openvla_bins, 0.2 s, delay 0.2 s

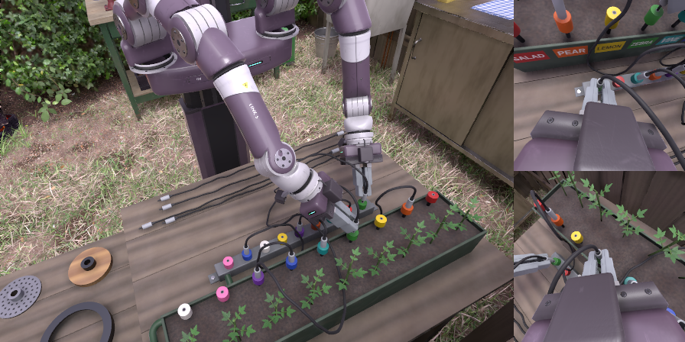R 199 112 663, 74 60 32, -27 69 -67, 11. L 279 53 809, 9 100 4, -100 9 -1, 11. Base. Camera 706, -6 -71 -70

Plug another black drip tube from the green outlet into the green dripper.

128 132 133 129 127 128 0 128 132 132 128 128 128 0 128 128 128
